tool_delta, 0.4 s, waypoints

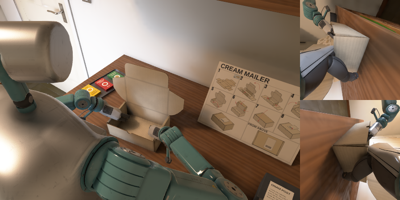R 29 823 667, 34 77 54, -86 1 52, 37, tips 14 21 124, 21 74 125, 4 72 125. L -166 822 784, 30 78 56, -88 0 47, 38, tips 15 -21 124, 21 -73 125, 4 -73 125. Base. Camera 847, -2 68 74, 100 3 0

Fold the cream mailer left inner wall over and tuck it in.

R488497488498499500501t501500500i500499500m500501500 L490502490501498501501t500501500i500500500m500500500 B500500500
